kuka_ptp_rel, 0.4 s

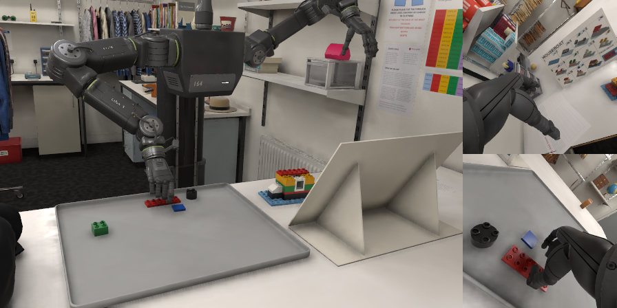R joints 80 79 -121 121 18 -45 88, 419 -344 20, -1 0 -100, 99 -13 0, 24, tips 14 14 90, 13 65 91, 5 37 63, -8 33 55, -18 33 50. L joints -17 124 36 108 103 -63 40, 500 298 424, 0 0 -100, -100 0 0, 81, tips 13 10 103, 18 -89 104, 3 -89 105, -11 -90 102, -24 -88 86. Torso joints 892. Base. Camera 1326 -808 471, -76 58 -29, 59 81 5

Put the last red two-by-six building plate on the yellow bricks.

R: PTP_REL {A1 -0.58, A2 1.83, A3 0.17, A4 2.53, A5 -1.08, A6 -1.05, A7 0.06}
R: GRIP(23.8)
R: SET_thumb({thumb_x -1.1, thumb_y -0.2, thumb_z 0.0})
L: PTP_REL {A1 -0.28, A2 0.19, A3 0.04, A4 -0.23, A5 0.06, A6 0.15, A7 -0.07}
